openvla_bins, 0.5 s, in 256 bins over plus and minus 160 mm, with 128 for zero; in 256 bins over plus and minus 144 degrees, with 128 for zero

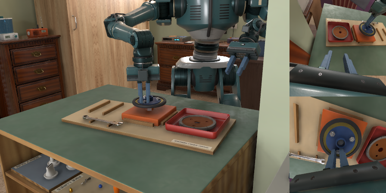R 0 10 1013, 4 95 30, 100 -3 -5, 12. L 330 -94 1065, -47 84 -27, -70 -18 69, 36. Base. Camera 396, -4 -95 -30

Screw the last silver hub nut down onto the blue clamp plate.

128 128 128 130 176 143 15 128 128 128 128 128 128 83 128 128 128
